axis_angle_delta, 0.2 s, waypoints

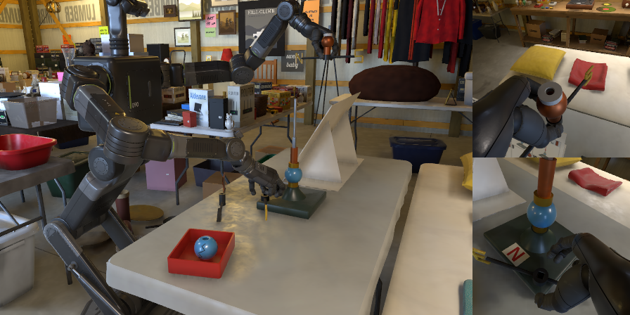R 537 -12 63, -13 42 -90, 96 29 0, 59, tips 15 10 125, 24 84 126, 6 84 126, -10 40 66, -22 39 59. L 672 261 487, 27 -45 -85, -86 -51 0, 20, tips 15 -28 124, 24 -63 125, 6 -64 126, -10 -43 56, -22 -42 51. Base. Camera 870 -1120 510, -35 90 -27, 93 36 -1

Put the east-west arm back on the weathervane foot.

right position: -0.1 0.3 -0.4; rotation: -0.05 0.11 0.99 0.5; gripper: 4.6; thumb: 0.0 0.8 0.0; index: 0.0 -0.8 0.0; middle: 0.0 -0.9 0.0; ring: 0.0 0.0 0.0; little: 0.0 0.0 0.0
left position: 0.0 0.0 0.1; gripper: 0.5; thumb: 0.2 -2.1 -0.7; index: -0.2 1.1 -0.4; middle: -0.1 1.1 -0.5; ring: 0.0 0.1 0.0; little: 0.1 0.0 0.0
base: 0.0 0.0 0.0
